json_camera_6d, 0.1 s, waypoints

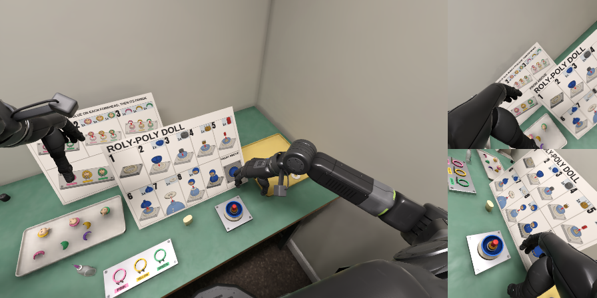R 91 129 670, 0 68 73, -90 -31 29, 69, tips 15 5 124, 24 89 125, 7 89 126, -10 40 66, -22 39 59. L -327 14 437, 0 68 74, 32 70 -64, 96, tips 15 12 123, 21 -106 124, 4 -106 125, -13 -107 122, -28 -104 102. Base. Camera 674, 0 -68 -74
{"right": {"position": [0.091, 0.129, 0.670], "rotation": [-0.427, 0.664, -0.614, -0.904, -0.311, 0.292], "gripper": 0.069, "thumb": [0.015, 0.005, 0.124], "index": [0.024, 0.089, 0.125], "middle": [0.007, 0.089, 0.126], "ring": [-0.010, 0.040, 0.066], "little": [-0.022, 0.039, 0.059]}, "left": {"position": [-0.327, 0.014, 0.437], "rotation": [0.949, -0.232, 0.214, 0.315, 0.700, -0.641], "gripper": 0.096, "thumb": [0.015, 0.012, 0.123], "index": [0.021, -0.106, 0.124], "middle": [0.004, -0.106, 0.125], "ring": [-0.013, -0.107, 0.122], "little": [-0.028, -0.104, 0.102]}, "base": [0.000, 0.000, 0.000]}

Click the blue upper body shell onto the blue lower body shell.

{"right": {"position": [0.128, 0.105, 0.696], "rotation": [-0.342, 0.690, -0.637, -0.940, -0.249, 0.235], "gripper": 0.066, "thumb": [0.015, 0.010, 0.124], "index": [0.024, 0.088, 0.125], "middle": [0.006, 0.089, 0.126], "ring": [-0.010, 0.040, 0.066], "little": [-0.021, 0.039, 0.059]}, "left": {"position": [-0.327, 0.014, 0.436], "rotation": [0.949, -0.232, 0.214, 0.315, 0.700, -0.641], "gripper": 0.096, "thumb": [0.015, 0.012, 0.123], "index": [0.021, -0.106, 0.124], "middle": [0.004, -0.106, 0.125], "ring": [-0.013, -0.107, 0.122], "little": [-0.028, -0.104, 0.102]}, "base": [0.000, 0.000, 0.000]}
